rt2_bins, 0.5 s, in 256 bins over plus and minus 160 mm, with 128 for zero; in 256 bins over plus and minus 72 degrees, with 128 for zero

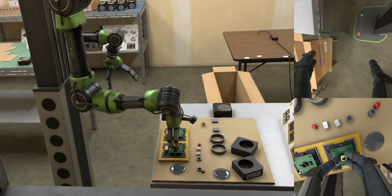R 423 -263 989, 1 -1 -100, -14 -99 1, 8, tips 0 -14 145, 12 12 147, -12 11 147. L 136 220 1031, 34 0 -94, -94 0 -34, 126, tips 0 75 145, 12 -74 147, -12 -74 147. Base. Camera 489 -1397 1762, -13 88 -45, 99 11 -6

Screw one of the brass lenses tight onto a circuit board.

0 129 127 128 128 128 57 255 128 131 127 128 125 126 128 125 126 128 128 128 128 128 128 0 128 128 128 128 128 128 128 128 128 128 128 128
